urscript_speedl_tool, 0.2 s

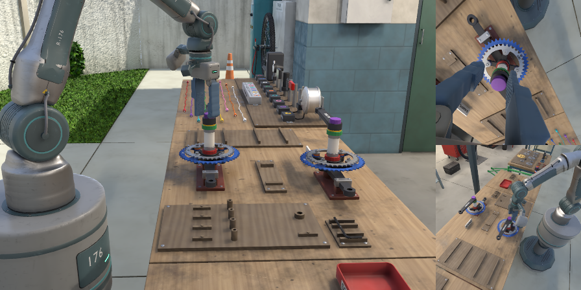R -49 329 1300, 0 100 0, -68 0 74, 46. Base. Camera 513, 0 32 95, 100 0 0

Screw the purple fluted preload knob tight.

speedl(in_tool([-0.162, 0.017, 0.003, 0.00, 0.00, 0.00]), a=5)
rq_move(125)
set_base([0.000, 0.000, 0.00])
